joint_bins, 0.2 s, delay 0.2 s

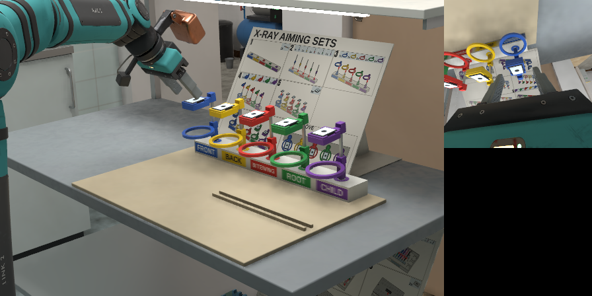R joints -54 3 96 -28 50 46, 560 557 171, 60 22 -77, -35 94 0, 61. Camera 92 -961 545, 32 90 -31, 94 -35 -4

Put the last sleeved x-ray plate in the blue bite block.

113 130 132 119 131 149 255
